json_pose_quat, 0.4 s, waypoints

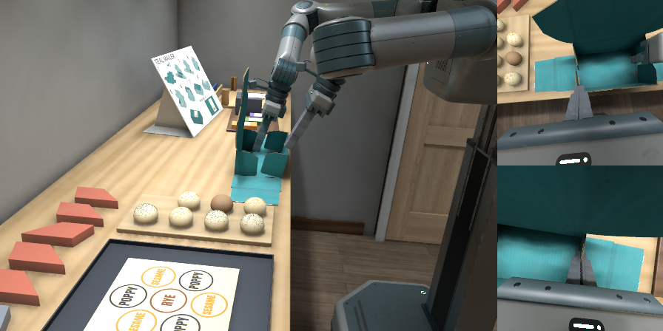R 610 -101 18, 27 0 -96, 0 -100 0, 2. L 515 101 106, 44 1 -90, 2 -100 0, 0. Base. Camera 582 1232 489, 4 -93 -37, -100 -6 5
{"right": {"position": [0.610, -0.101, 0.018], "rotation": [0.000, 0.991, -0.001, 0.137], "gripper": 0.002}, "left": {"position": [0.515, 0.101, 0.106], "rotation": [0.002, -0.974, -0.008, -0.225], "gripper": 0.000}, "base": [0.000, 0.000, 0.000]}

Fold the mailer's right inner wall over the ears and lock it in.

{"right": {"position": [0.610, -0.103, 0.005], "rotation": [0.001, 0.992, 0.005, 0.129], "gripper": 0.000}, "left": {"position": [0.569, 0.112, 0.111], "rotation": [0.002, -0.974, -0.008, -0.224], "gripper": 0.024}}
